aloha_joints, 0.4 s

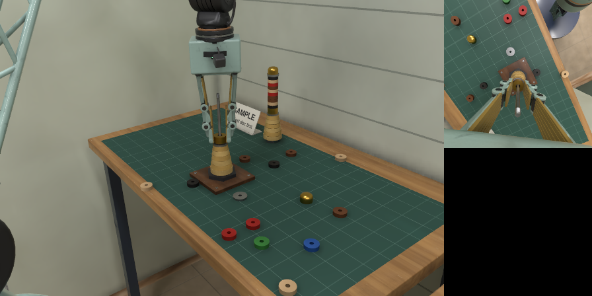R joints 65 27 112 0 41 150, 314 -615 936, 0 0 -100, 58 81 0, 30. Torso joints 8. Camera -501 -74 1343, 75 -50 -42, -57 -82 -4
[1.138, 0.464, 1.952, -0.001, 0.724, 2.626, 0.17, 0.008]

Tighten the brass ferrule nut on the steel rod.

[1.138, 0.464, 1.953, -0.001, 0.724, 2.748, 0.11, 0.008]
